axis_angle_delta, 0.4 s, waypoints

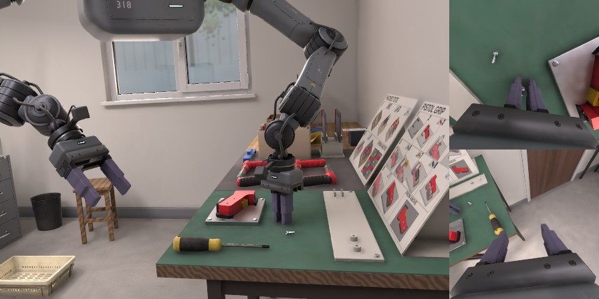R 340 -194 158, 58 40 -71, 57 -82 0, 68. L 322 211 14, 0 0 -100, -97 -25 0, 15. Base. Camera 1081 -295 350, -89 42 -17, 44 90 -6

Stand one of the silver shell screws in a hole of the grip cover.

right position: 0.0 0.0 0.0; rotation: -0.03 -0.31 -0.95 0.2
left position: 0.0 0.0 0.6; rotation: 0.23 -0.42 -0.88 0.1; gripper: 0.7
base: 0.0 0.0 0.0
